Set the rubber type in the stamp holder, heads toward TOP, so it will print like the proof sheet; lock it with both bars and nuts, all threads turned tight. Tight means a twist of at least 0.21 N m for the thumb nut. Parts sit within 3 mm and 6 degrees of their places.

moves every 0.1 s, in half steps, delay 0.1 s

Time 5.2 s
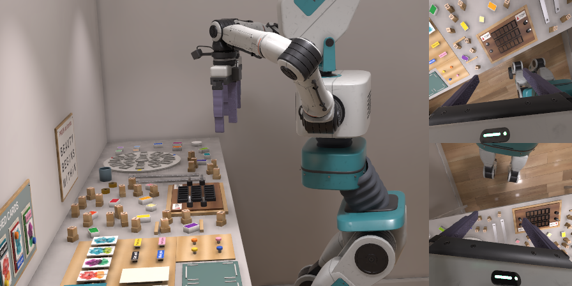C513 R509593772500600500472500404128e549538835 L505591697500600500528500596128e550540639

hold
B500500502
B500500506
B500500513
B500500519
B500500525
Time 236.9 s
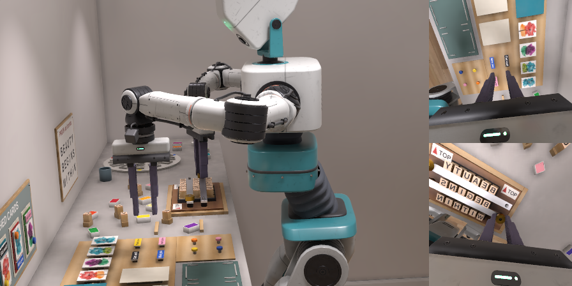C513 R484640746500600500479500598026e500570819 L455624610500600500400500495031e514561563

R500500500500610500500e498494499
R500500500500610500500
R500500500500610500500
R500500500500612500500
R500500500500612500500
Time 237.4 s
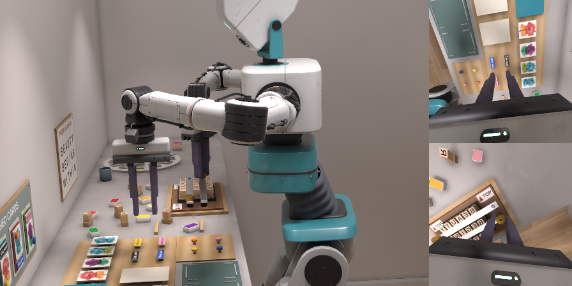C513 R484640746500600500567500574026e500570819 L455624610500600500400500495031e514561563

R500500500500610500500
R500500500500610500500e500496500
R500500500500610500500
R500500500500610500500
R500500500500610500500
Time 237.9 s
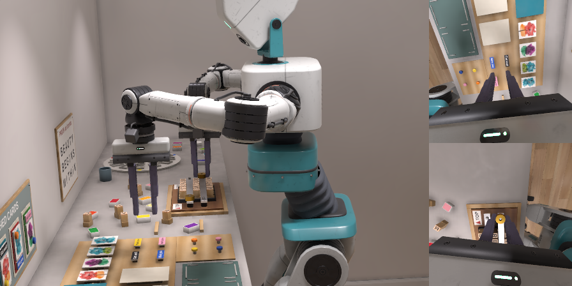C513 R484640746500600500594500467026e501571819 L455624610500600500400500495031e514561563

R500500500500612500500
R500500500500612500500
R500500500500610500500e501500502
R500500500500610500500
R500500500500610500500
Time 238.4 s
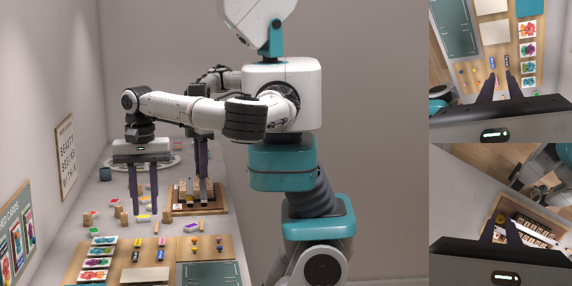C513 R484640746500600500527500404026e501572819 L455624610500600500400500495031e514561563

R500500500500610500500e500502500
R500500500500612500500
R500500500500612500500
R500500500500610500500e500502500
R500500500500606500510
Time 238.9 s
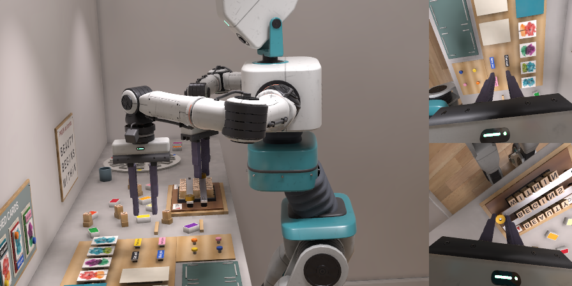C513 R484640746500600500422500438026e501573819 L455624610500600500400500495031e514560563

R500500500500586500508
R500500500500562500500
R500500500500534500500
hold
hold
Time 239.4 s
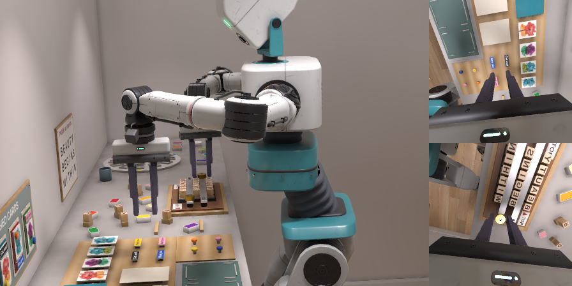C513 R484640746500600500401500483034e501574819 L455624610500600500400500495031e514560563

hold
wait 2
R500500500500476500500e499490502
R500500500500450500500
R500498500500424500500
R500498500500402500500
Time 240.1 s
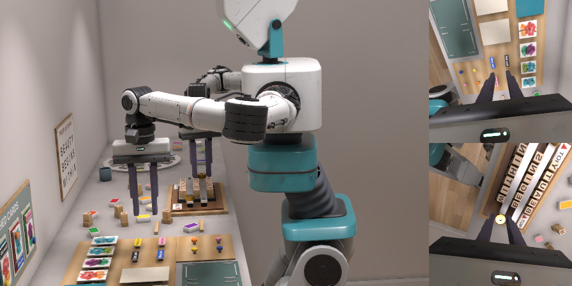C513 R484641746500600500407500464034e501573819 L455624610500600500400500495031e514561563

R500500500500392500500
R500502500500392500500
R500502500500392500500e500492500
R500500500500390500500
R500498500500390500500
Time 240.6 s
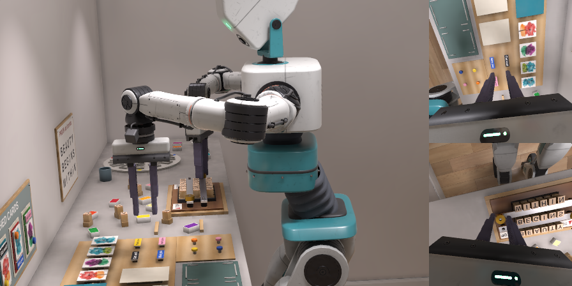C513 R484641746500600500480500402034e501573819 L455624610500600500400500495031e514561563

R500500500500392500500
R500500500500392500500
R500500500500390500500e498490499
R500500500500390500500
R500500500500392500500
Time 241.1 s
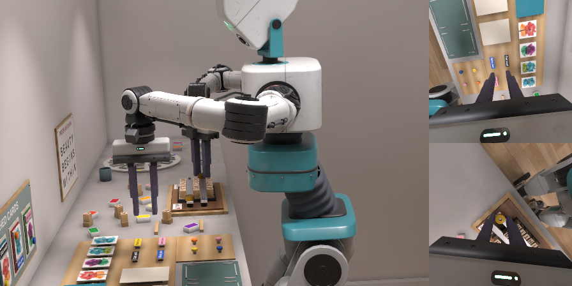C513 R484641746500600500575500434034e501571819 L455624610500600500400500495031e514561563

R500500500500392500500
R500500500500390500500
R500500500499390502500e501494498
R500500500499392502500
R500500500500392500500
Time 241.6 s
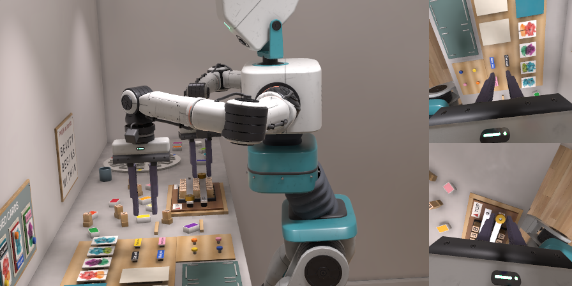C513 R484640746500600500595500533034e501571819 L455624610500600500400500495031e514561563

R500502500500392500500
R500500500500392500500
R500500500500390500500e498492499
R500500500500390500500
R501500498500396500487
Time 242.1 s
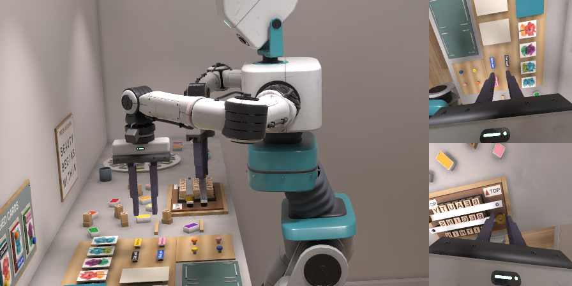C513 R484641746500600500509500600034e500570819 L455624610500600500400500495031e514561563

R500498500499414502500
R500500500499442502500
R500500500500490500500
R500500500501538498500
R501500498500576500500e498496499
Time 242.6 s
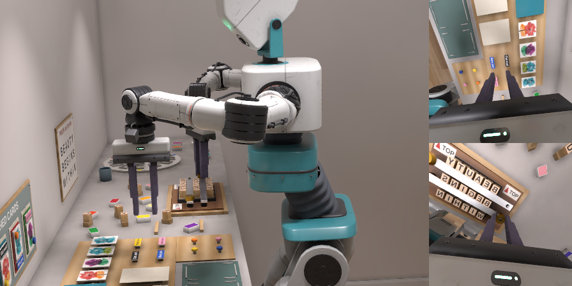C513 R484641746500600500458500591026e500570819 L455624610500600500400500495031e514561563

R501500498500600500500
R501500498500608500495
R501500498500608500500
R501500498500608500500e499500502
R500500500500610500500
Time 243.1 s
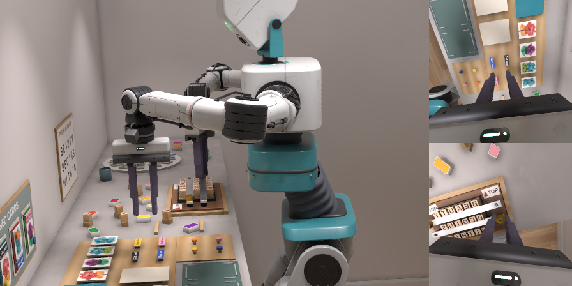C513 R484641746500600501546499589026e500571819 L455624610500600500400500495031e514561563

R500500500500610500500
R500500500500608500500
R500500500500608500500
R500500500500610500500e502500501
R500500500500610500500
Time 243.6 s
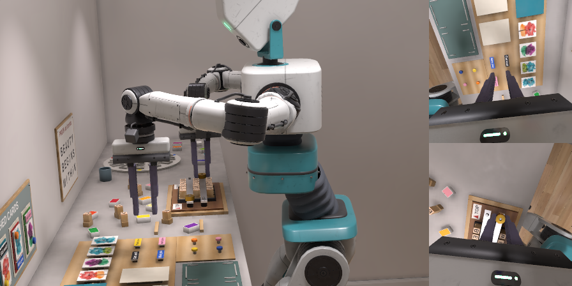C513 R484641746500600500600500494026e500572819 L455624610500600500400500495031e514561563

R500500500500610500500
R500500500500608500500e501500502
R500500500500608500500
R500500500500610500500
R501500498500610500500
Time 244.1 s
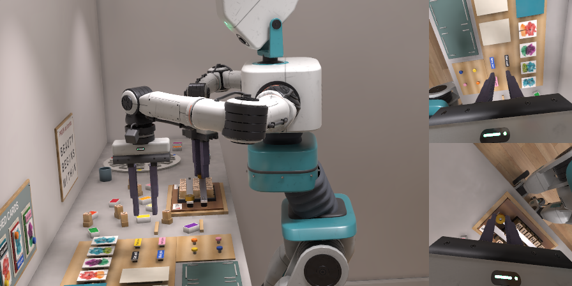C513 R484641746500600500545500410026e501572819 L455624610500600500400500495031e514561563

R501500498500608500500e499498502
R501500498500608500500
R501500498500610500500
R501500498500610500500
R501500498500608500500
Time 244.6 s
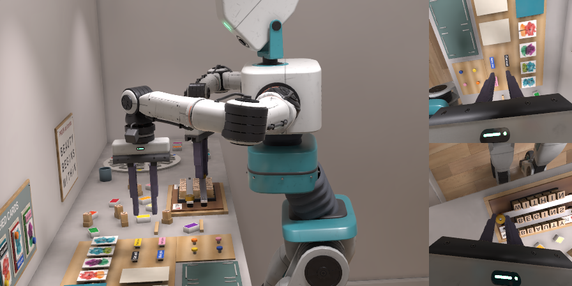C513 R484641746500600500444500417026e500573819 L455624610500600500400500495031e514562563

R501500498499604502510
R501500498499586502509e501496502
R501500498498562499500
R500500500498534499500
hold
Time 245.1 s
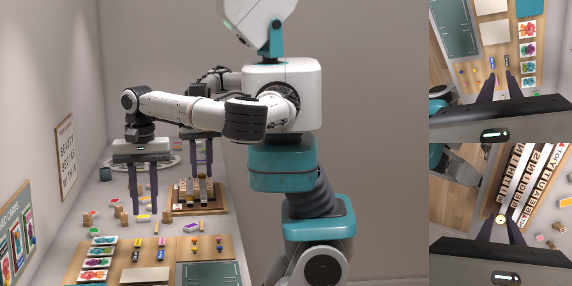C513 R484641746500600500402500481036e501573819 L455624610500600500400500495031e514561563

R500500500
hold
hold
hold
R500500500502476501500
R500500500502448501500
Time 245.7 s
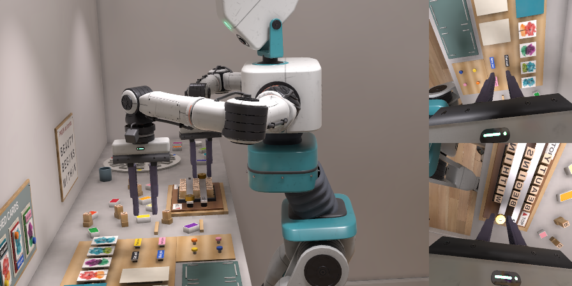C513 R484641746500600500402500480035e501573819 L455624610500600500400500495031e514561563

R500500500500420500500
R500500500500400500500
R500500500500392500500
R500500500500388500500e500490500
R500500500500388500500
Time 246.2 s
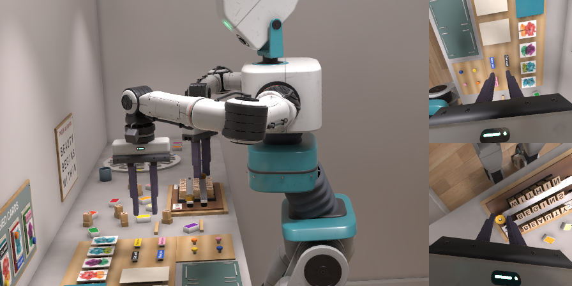C513 R484641746499600500462499408035e501573819 L455624610500600500400500495031e514561563

R500500500502388501500
R500500500502388501500
R500500500500388500500
R500500500500388500500e501494498
R500500500500390500500
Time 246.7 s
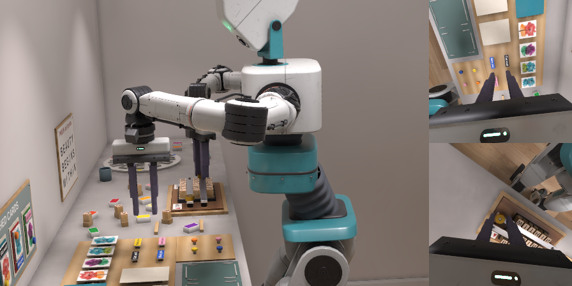C513 R484641746500600499555500416035e501573819 L455624610500600500400500495031e514562563

R500502500502390501500
R499502502502388501500
R500498500500388500500e499490502
R500498500500388500500
R500498500500388500500
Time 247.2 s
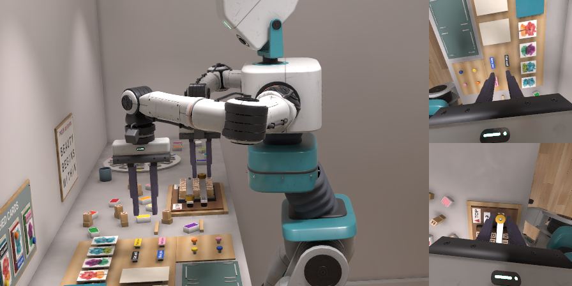C513 R484641746500600500600500508035e501571819 L455624610500600500400500495031e514561563

R500500500500388500500
R500502500500388500500
R500500500500388500500e499490502
R500500500500390500500
R500500500500392500487
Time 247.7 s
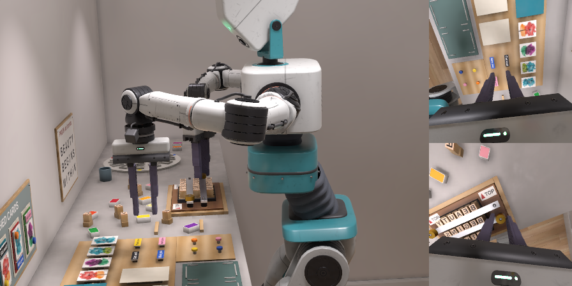C513 R484641746500600500530500595035e500570819 L455624610500600500400500495031e514561563

R500500500500412500500
R500500500500442500500
R500500500498490499500
R501500498498538499500
R501500498500578500500
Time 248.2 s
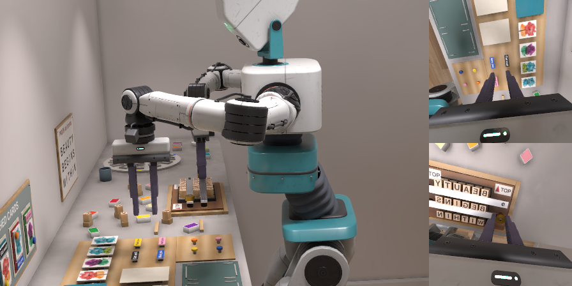C513 R484641746501600500493500600027e500570819 L455624610500600500400500495031e514562563

R501500498500602500494e500496500
R500500500500610500500
R500500500500610500500
R500500500500612500500
R500500500500612500500
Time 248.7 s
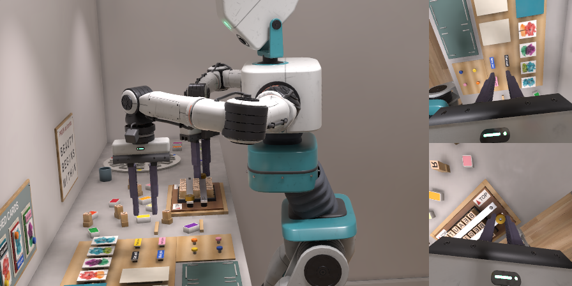C513 R484641746500600500585500552027e501571819 L455624610500600500400500495031e514561563

R500500500500612500500e501496502
R500500500500612500500
R500500500500612500500
R500500500500612500500
R500500500500612500500
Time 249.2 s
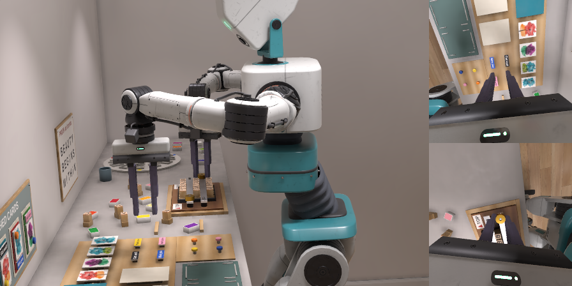C513 R484641746500600500591500459027e501571819 L455624610500600500400500495031e514561563

R502500501500612500500
R502500499500612500500e498496499
R502500499500612500500
R502500499500610500500
R502500499500610500500
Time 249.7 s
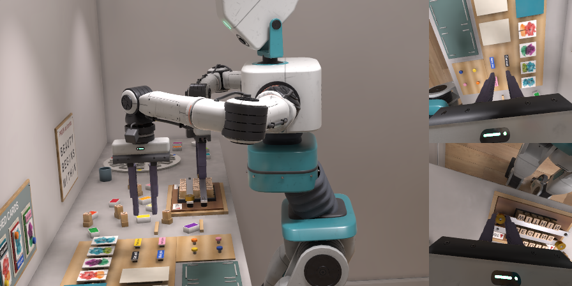C513 R484641746499600500507500400027e501572819 L455624610500600500400500495031e514561563

R502500499499612498500
R502500499498612499500
R501500498498612499500e500498500
R501500498498608499510
R501500498500588500507
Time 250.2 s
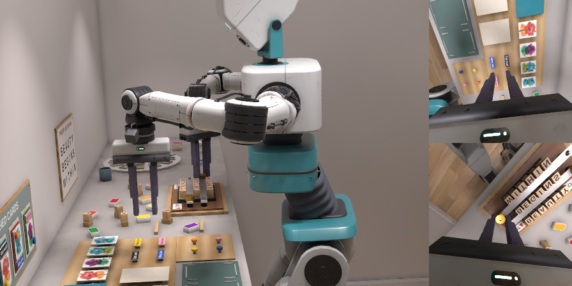C513 R484641746500600501411500454027e500574819 L455624610500600500400500495031e514562563

R501500498500562500500
R500500500500534500500
hold
hold
hold
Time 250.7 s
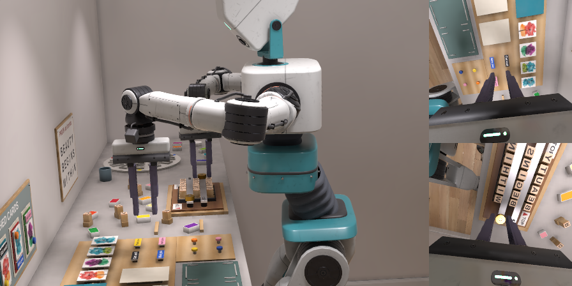C513 R484641746500600501401500483034e500574818 L455624610500600500400500495031e514561563

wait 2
R500500500500476500500
R500500500500448500500
R500500500500422500500
R500500500500402500500e501490502
R500500500500392500500
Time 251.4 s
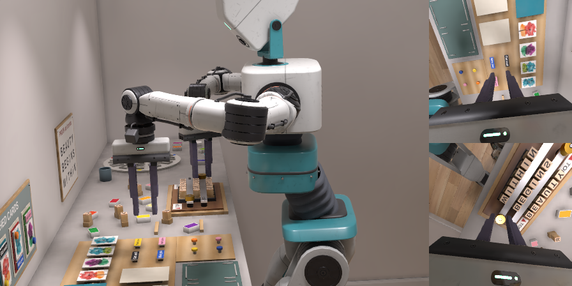C513 R484641746500600501414500449034e500574819 L455624610500600500400500495031e514561563

R501500498500390500500
R500500500500390500500
R500500500500390500500
R500500500500390500500e501494498
R498500499500390500500
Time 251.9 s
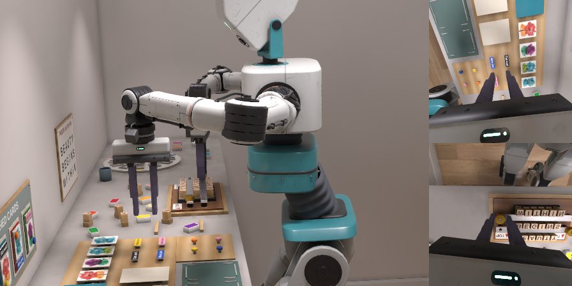C513 R484641746499600500513500401034e501573819 L455624610500600500400500495031e514561563

R500500500500390500500
R502500501502390499500
R500500500502390501500
R500500500500390500500e499488502
R500500500500390500500 Le500504500
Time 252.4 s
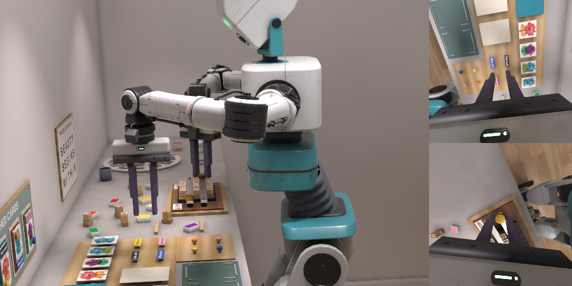C513 R484641746500600500588500453034e500572819 L455624610500600500400500495031e514560563

R498498499500392500500
R500500500500392500500
R502502501500390500500
R500500500500390500500
R500500500500390500500
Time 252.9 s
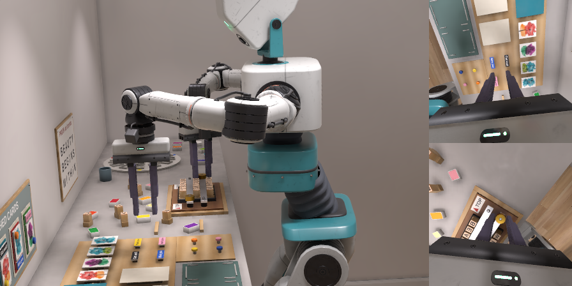C513 R484641746500600500584500554034e500571819 L455624610500600500400500495031e514561563

R500500500499390502500
R500500500499394502487
R500500500500414500500e498490499
R498500499500442500500
R500498500500490500500
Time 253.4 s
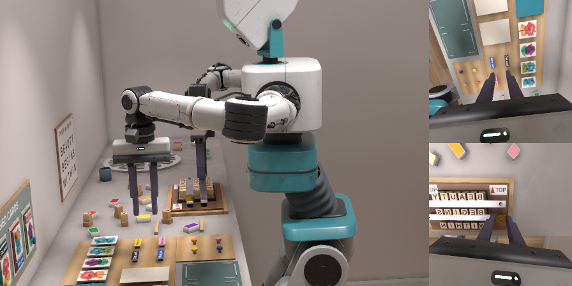C513 R484641746500600500497500600034e500570819 L455624610500600500400500495031e514561563

R500498500500538500500
R501500498500576500500
R501500498500600500500
R501500498500608500500
R501500498500610500500
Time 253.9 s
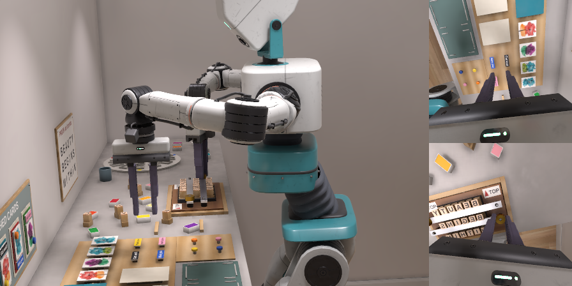C513 R484641746500600500552500586027e500571819 L455624610500600500400500495031e514561563

R501500498500612500500e499498502
R501500498500612500500
R501500498500610500500
R501500498498610499500
R500500500500610500500
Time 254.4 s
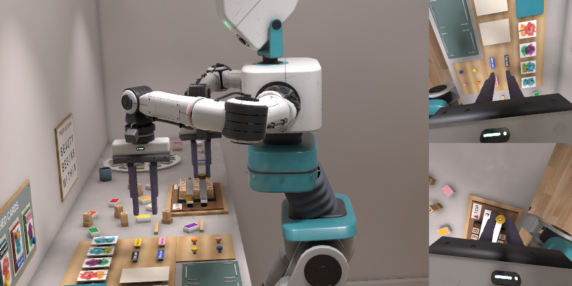C513 R484641745500600500600500497027e500572819 L455624610500600500400500495031e514561563

R499500502500610500500e501502498
R500500500500610500500
R500500500500610500500
R502500501500610500500e501498502
R502500501500610500500
